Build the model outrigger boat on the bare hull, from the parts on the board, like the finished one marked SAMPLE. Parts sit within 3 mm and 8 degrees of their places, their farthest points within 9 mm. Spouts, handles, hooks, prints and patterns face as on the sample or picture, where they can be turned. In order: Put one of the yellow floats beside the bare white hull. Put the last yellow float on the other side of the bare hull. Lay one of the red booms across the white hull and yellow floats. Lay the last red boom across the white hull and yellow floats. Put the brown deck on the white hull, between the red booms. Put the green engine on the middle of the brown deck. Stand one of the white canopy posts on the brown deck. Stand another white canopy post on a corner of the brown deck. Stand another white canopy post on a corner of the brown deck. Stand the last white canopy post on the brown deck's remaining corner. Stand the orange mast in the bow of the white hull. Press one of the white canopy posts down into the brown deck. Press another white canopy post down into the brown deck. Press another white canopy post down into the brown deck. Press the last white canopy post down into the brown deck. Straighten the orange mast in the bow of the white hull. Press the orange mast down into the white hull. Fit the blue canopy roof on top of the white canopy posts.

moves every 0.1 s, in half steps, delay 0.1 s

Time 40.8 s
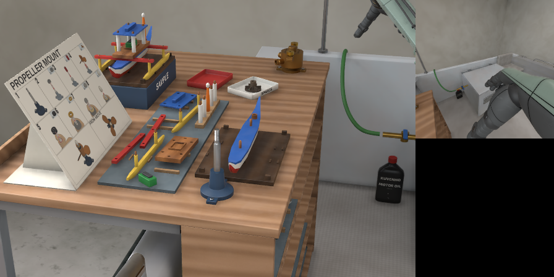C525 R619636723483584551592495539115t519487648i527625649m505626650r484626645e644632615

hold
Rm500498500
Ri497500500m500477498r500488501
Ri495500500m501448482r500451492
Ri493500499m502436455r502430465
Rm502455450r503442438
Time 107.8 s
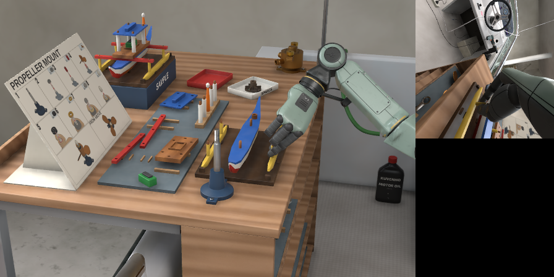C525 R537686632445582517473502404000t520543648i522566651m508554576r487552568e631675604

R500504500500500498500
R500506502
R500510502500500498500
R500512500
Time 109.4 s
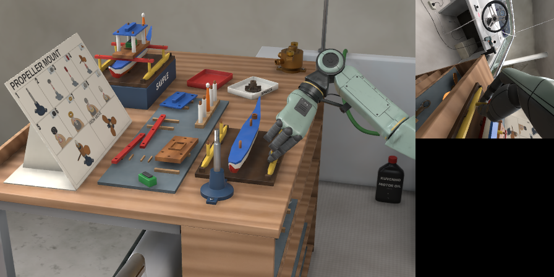C525 R537690632445583513473497404000t520543649i522566651m509554577r487552568e632675603

hold
Rt501504499i501496499
Rt499500500i500500501
Rt500499500
Rt500499500i500500499
Ri500501499
Rt501499500
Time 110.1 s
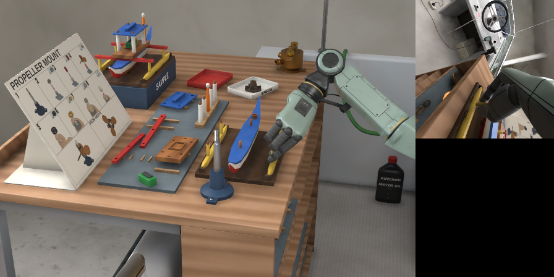C525 R537690632446583513473497404001t519541649i522567651m509554577r487552568e632675603

Rt500495500i499506500m500500501
Rt500492500i499510500m500500502r500498505
Rm500497506r500499506
Rt500497500m499499505r500499506
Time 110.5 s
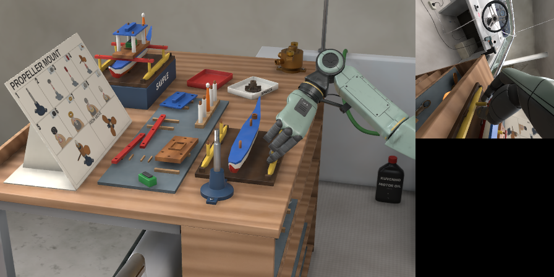C525 R537690632446583513473497404010t519535649i521575650m509554578r487550571e632675603

Rt500501500m499499508r500499506
Rr500498505
R506492499m500500506
R513478495
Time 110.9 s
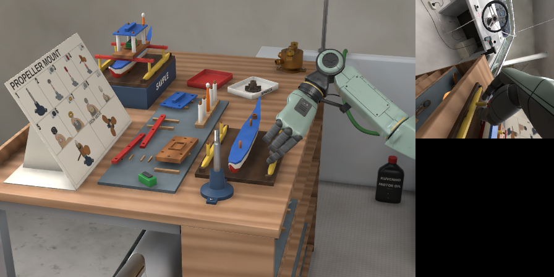C525 R537690632446583513473497404011t519535649i521578651m508552586r487549578e632675603

R517472495r500500501
R518474497
R514482497
R504492499
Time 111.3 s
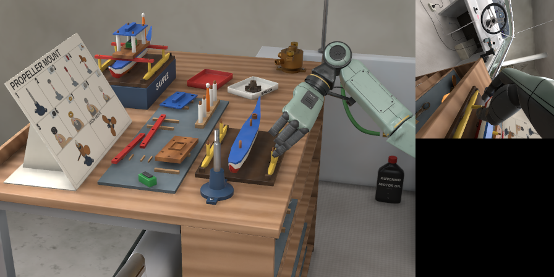C525 R541684631445583513473497404011t519535649i521578651m508552589r487548580e632675603

R500498500
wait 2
Rt500499500i499502500
Rt500489502i499514502
Rt499472503i498530502
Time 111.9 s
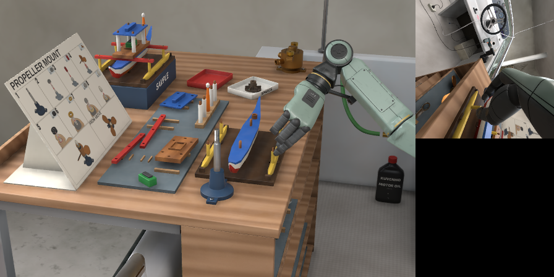C525 R541684631446583513473497404011t519535649i521578651m508552589r487548580e632675603

Rt500464500i499536499
Rt501465497i500531496
Rt501478496i501518496
hold
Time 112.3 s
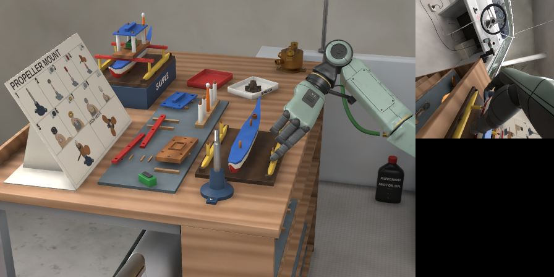C525 R541684631446583513473497404067t519499650i519617651m508553590r487548580e632675603

Rt500496499
hold
R500488500t500507501i500497501
R500468500t500511501i500493502
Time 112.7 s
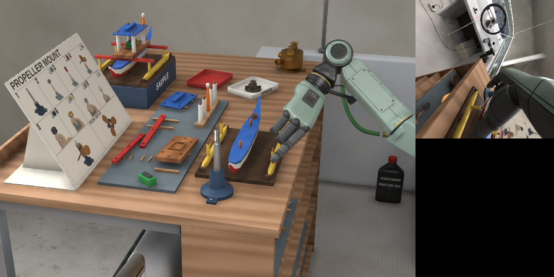C525 R541684631446583513473497404082t520488648i520625648m508553590r487548580e632675603

R487456508498506498500t500512501i500491502
R468460522491516494500t500511500i500490501
R449474534486522492500t499511500i499490500
R440490540484526491500t500510499i500491499
